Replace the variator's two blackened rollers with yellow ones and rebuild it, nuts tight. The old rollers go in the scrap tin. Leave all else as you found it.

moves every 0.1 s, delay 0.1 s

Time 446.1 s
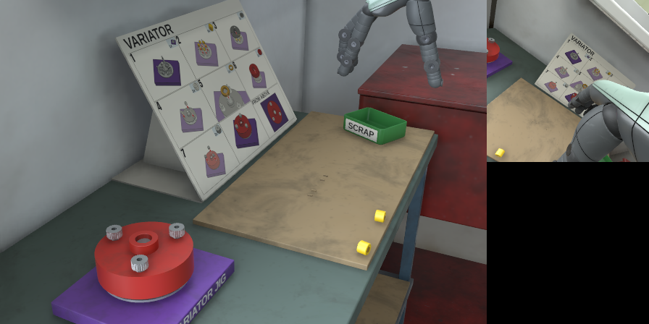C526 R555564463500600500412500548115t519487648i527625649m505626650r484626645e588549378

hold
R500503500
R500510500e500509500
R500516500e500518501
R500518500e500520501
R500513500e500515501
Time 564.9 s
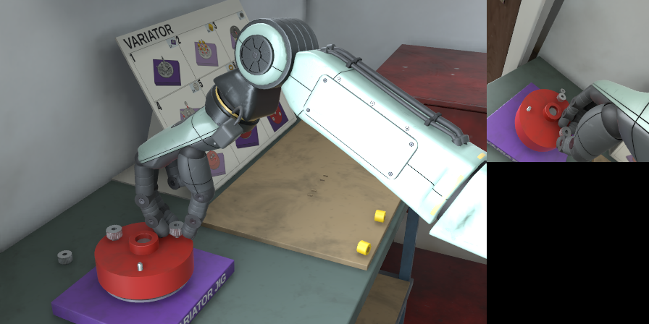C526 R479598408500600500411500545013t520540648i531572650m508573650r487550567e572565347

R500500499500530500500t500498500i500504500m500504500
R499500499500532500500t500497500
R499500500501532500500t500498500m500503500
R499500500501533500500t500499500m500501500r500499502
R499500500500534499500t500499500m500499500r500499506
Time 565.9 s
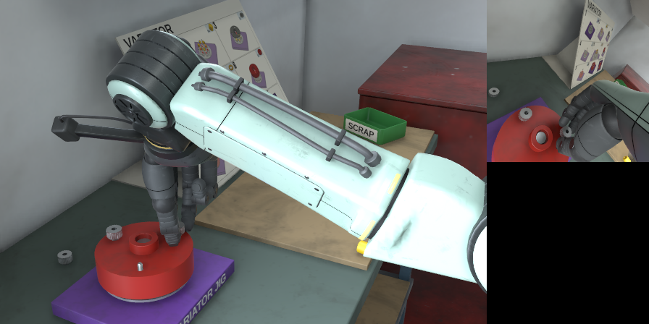C526 R479598408499600500518500598015t519540648i531573650m508574650r487548579e557561346

R499499500500516499500t501500500i500499500m500498499
R500499499499500499500t501507498i499497499m500494497r500500499
R501500499499484499500t502514496i498494498m499490496r500500496
R501500500500471500500t501517494i498492497m499489495
R501499499500463500500i499492497r500500496
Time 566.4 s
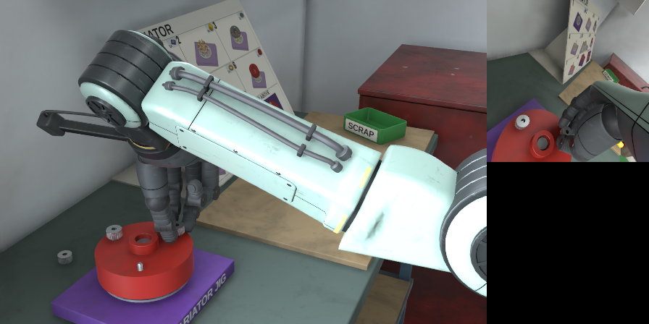C526 R478598408500600500522500598011t521542648i530571650m508572650r487548577e552559347

R502499499500462500500t500517494i499491497m500490496r500500497
R502499500500463501500m500489496r500500497
R501499501500465501500r500501497
R501499500500466501500r500501497
R501499500500466501500
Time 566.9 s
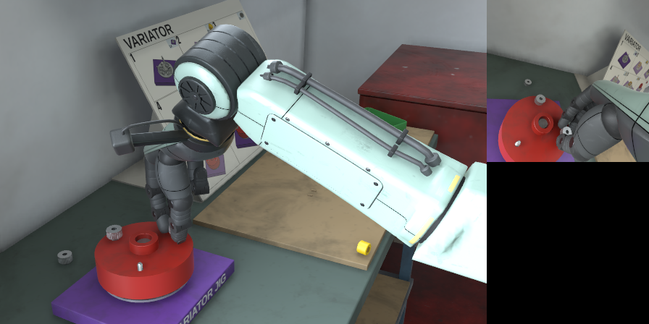C526 R479598408501600500454501589009t521543648i531570650m508572650r487549572e568564344

R501500501500467501500t499516494r500501497
R501499501500468501500
R501499501500469501500t499513496i499494498m500492496
R500500501500475501500t499505499i499498500m500497499r500500501
R500499501500483500500t501500500i500501500m500501500r500499502
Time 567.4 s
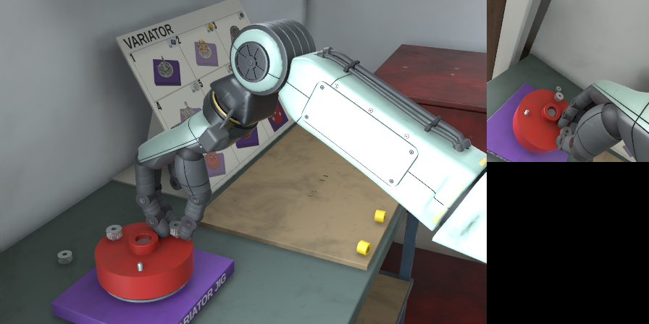C526 R479598408500600500412500547010t521542648i531570650m508572650r487550569e572565346

R500499500500498500500t500500499
R500500500500513500500i500501500m500501500
R500500499500523500500t499500500i500501500m500501500
R500500499500529500500t500498500i500503500m500503500
R500500499500531500500t500497500i500504499m500503499
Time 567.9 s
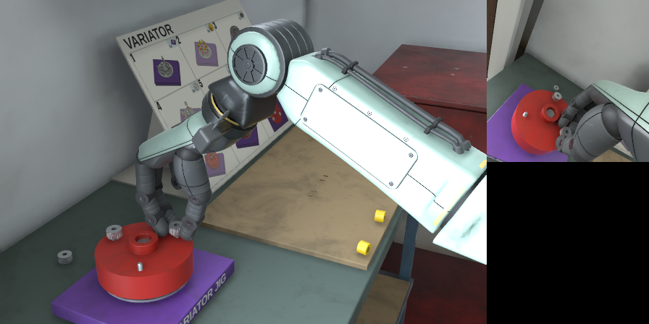C526 R479598408500600500420500560014t521540648i531572650m508574651r487549571e572565346

R499500500500532500500
R499500500501533500500t500499500i500501500m500501500
R499500499501534499500r500499504
R499500499500535499500t499499501i500500501r500499506
R498500500500536500500t499500501m500498500r500499508
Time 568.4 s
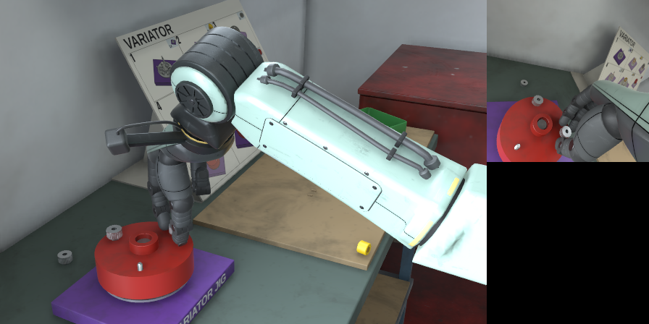C526 R479598408500600500472500596020t521537648i531576650m508577650r487549573e568564344

R499500500500539499500t499503500i500496500m500494499
R499500500500540499500t499505500i500494500
R499499500500531499500t499505500m500494500
R499499499499518499500t500504500i499495500m500501500
R500500499499502499500t501503499i499498499m500498499
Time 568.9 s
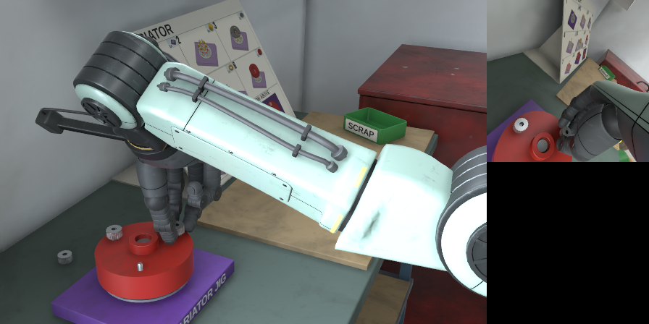C526 R478598408499600501536499593013t519540649i531571650m508573651r487548579e551559347

R500500499499487499500t502510497i499495498m499494497r500501498
R501500500500474499500t502515495i498492497m499490496r500500496
R501500500500464500500t502517494i498490496m499489495
R501499500500461500500m500491496r500500496
R501500500500463501500r500500497
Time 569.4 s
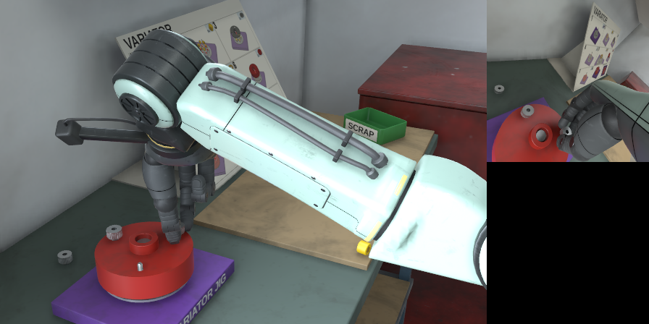C526 R479598408501600500496500600009t520542648i531571650m507571650r487548576e558562345

R501500500500465501500r500500497
R501499500500466501500t500516494r500501497
R501499500500467501500
R500499500500467501500r500501497
R500499500500468500500
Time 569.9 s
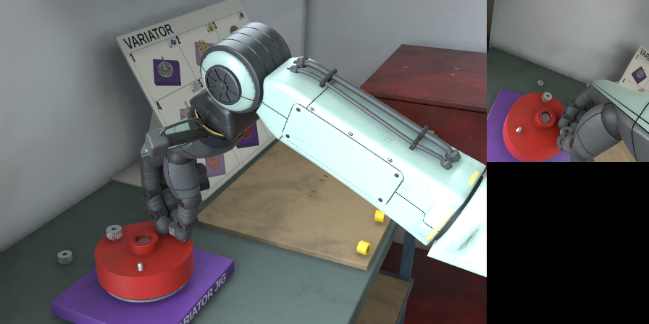C526 R479598408500600500435500576009t520542648i531570649m508571649r487549571e571565344

R500499501500469500500t500515495i499492498m500493497r500501498
R500499501500474501500t500507498i499497499m500497499r500501500
R501499500499481501500t500501500i500501500m500501500r500500502
R500499500499495500500t501500500r500499502
R500500500500510500500t500499500i500501500m500501500
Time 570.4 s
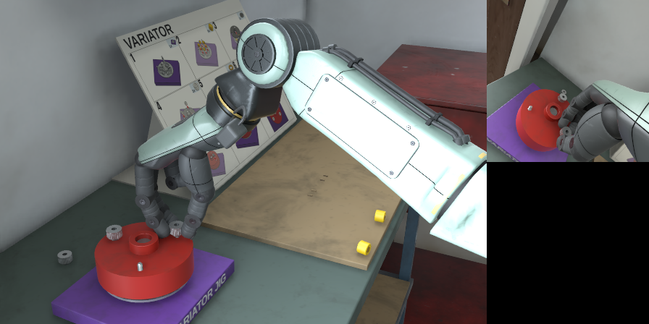C526 R479598408500600500408500539012t520541648i531572650m508572650r487550570e572565347

R500500499500522500500i500501500
R500500499500529500500t500499500i500502500m500502500
R499500499500531500500t500498499i500503499m500502499
R499500499500532500500m500502499
R499500500501532499500t500499500i500501500
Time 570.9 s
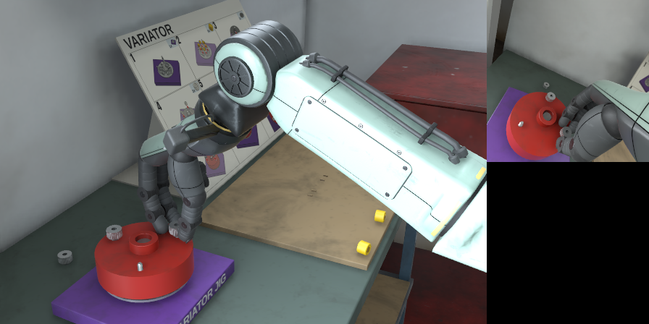C526 R479598408499600499435500576017t520539648i531574649m508575649r487549571e572565344

R500500500501533499500r500500501
R500500499500535499500t500499501i500500501r500499505
R499500500500536499500i500501501m500500501r500499509
R498500500500539499500t500503500i500498500m500497500
R499500500500541499500t500504500i500495500m500496500r500500504
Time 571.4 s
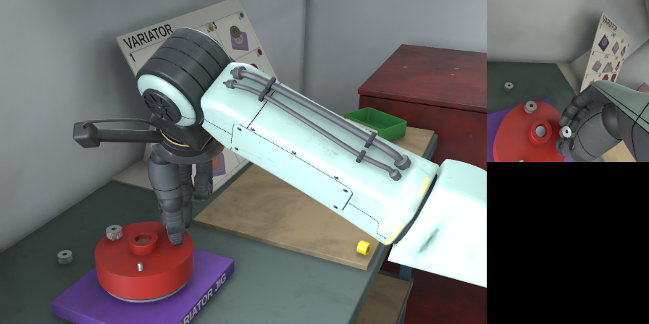C526 R479598408499600500497500600020t520537649i531576650m508576650r487548578e562563345

R499500500500534499500t500504500i500494500m500495500
R499500500500522499500t500504500i500495500m500496500
R500499500500511499500t500501500i499499500m500499500
Rt501508498i499497499m500496498r500500498
Rt502515495i498493497m500493496r500500496
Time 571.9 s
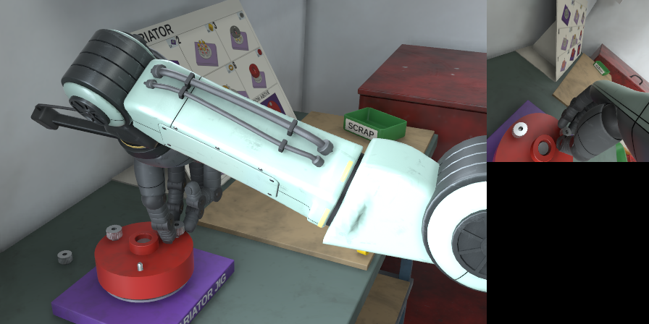C526 R478597408500600501541499591013t519540649i531571651m508573650r487548580e549558348

Rt502518493i498491496m500491495
Rt502517494r500500496
R501500500500494500500t502517494i498490497m500491496r500500497
R501499500500486500500r500500497
R501499499499476500500r500501497
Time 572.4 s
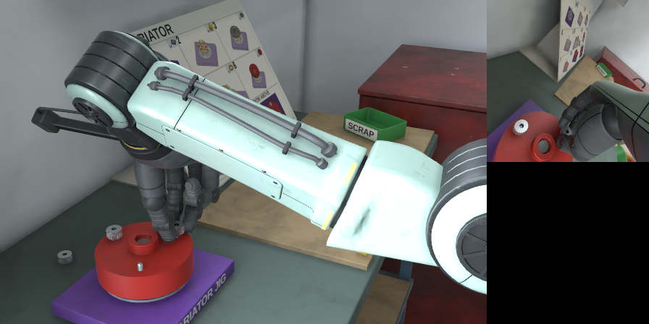C526 R478598408500600500534500594010t520543648i531571650m508572649r487548574e550558348

R501500499499466500500m499491497r500501497
R501499500500462501500
R501499500501463501500r500501497
R501500500500464501500
R501500500500465501500
